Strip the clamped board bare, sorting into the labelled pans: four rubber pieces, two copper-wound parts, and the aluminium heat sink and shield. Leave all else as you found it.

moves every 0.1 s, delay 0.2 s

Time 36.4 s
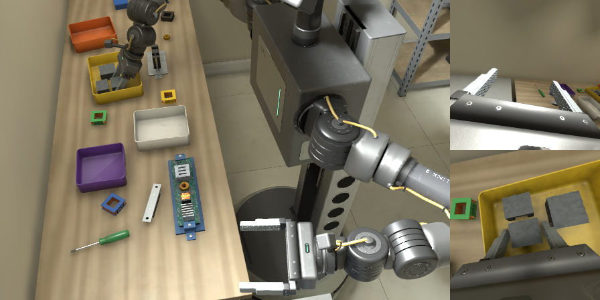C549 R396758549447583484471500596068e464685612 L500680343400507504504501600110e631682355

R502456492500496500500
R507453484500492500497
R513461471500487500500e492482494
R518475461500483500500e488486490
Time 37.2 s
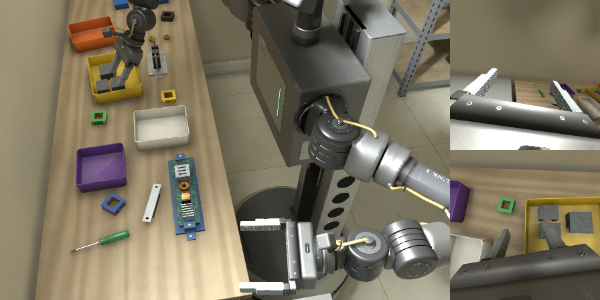C549 R405737529453583470445500584062e459677607 L500680343400507504504501600110e631682356

R528500442499481500500e473495469
R528500442500482500497e472494466
R529500443500482500500
R530500443500482500500
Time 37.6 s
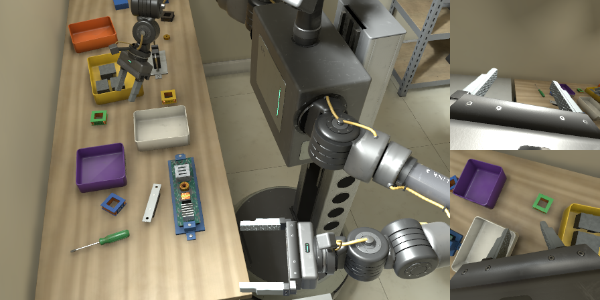C549 R416737507462583459427500568059e449675596 L501680343400507504504501600110e631682356

R530500444499481500500
R531500444499481500497
R532500445500482499500
R533499445500483500500e479495449
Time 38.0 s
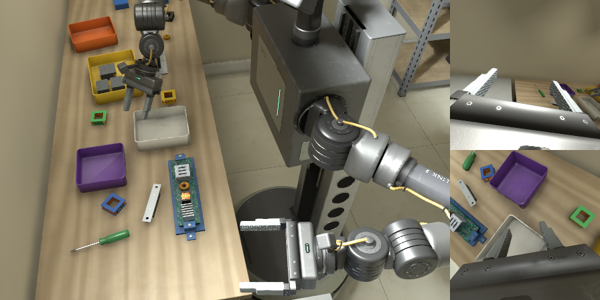C549 R427737485473583451412500548056e439675580 L501680343400507504504501600110e631682356

R534499446500484500500
R535500447499484500496
R536500448499483500500
R536501448499482500500
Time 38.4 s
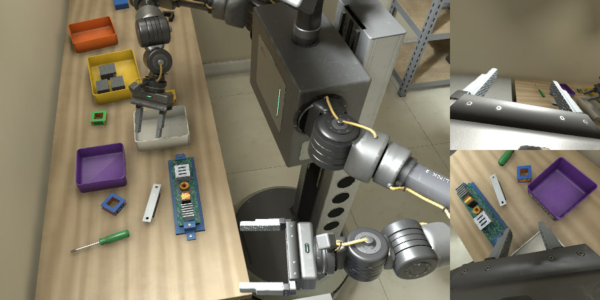C549 R440737464485583446404500527052e431674559 L501680343400507504504501600110e631682356

R536501449500480500500
R535503449500480500500
R534505449499482500500e500506446
R532508452499485500500
